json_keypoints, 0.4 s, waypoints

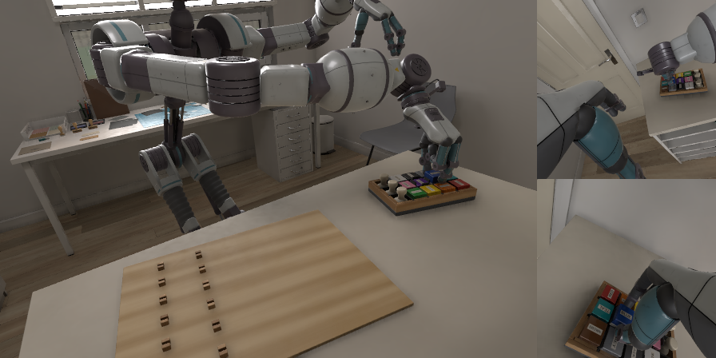R 867 196 61, 2 -1 -100, 83 -56 2, 18, tips 21 31 153, 23 83 155, 9 55 81. L 563 423 324, 0 0 -100, -100 0 0, 119, tips 22 14 152, 30 -130 154, 6 -130 154. Camera 1090 -558 425, -67 59 -44, 70 71 -10
{"right": {"points": [863.9, 197.5, 180.7, 850.7, 207.1, 60.2, 882.5, 185.8, 61.1], "thumb": [21.4, 30.7, 152.8], "index": [22.9, 83.4, 155.1], "middle": [9.0, 55.3, 81.1]}, "left": {"points": [563.3, 423.1, 443.7, 493.9, 423.1, 323.7, 632.9, 423.1, 323.8], "thumb": [21.5, 13.6, 151.9], "index": [29.9, -129.6, 153.6], "middle": [5.8, -130.1, 154.5]}}

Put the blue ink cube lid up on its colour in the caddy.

{"right": {"points": [861.8, 197.1, 195.8, 844.2, 209.4, 75.2, 885.5, 181.8, 76.5], "thumb": [21.4, 22.6, 152.7], "index": [21.8, 91.4, 154.6], "middle": [9.0, 54.3, 88.2]}, "left": {"points": [564.1, 423.4, 443.5, 494.5, 423.4, 323.5, 633.5, 423.4, 323.5]}}
